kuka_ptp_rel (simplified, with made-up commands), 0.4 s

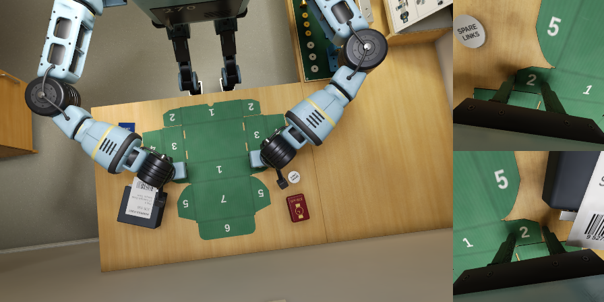R joints 104 29 -92 81 -93 80 -128, 565 -147 895, 0 7 -100, -1 -100 -7, 55. L joints 112 28 -104 82 -85 72 -127, 562 139 896, 1 -9 -100, 1 -100 9, 55. Torso joints 446. Base. Camera 635 16 1827, -13 1 -99, 14 99 0

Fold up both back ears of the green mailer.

R: PTP_REL {A1 0.07, A2 -0.41, A3 0.06, A4 -0.12, A5 0.03, A6 0.12, A7 0.28}
R: GRIP(54.7)
L: PTP_REL {A1 0.05, A2 -0.46, A3 0.11, A4 -0.19, A5 0.05, A6 0.15, A7 0.28}
L: GRIP(54.6)
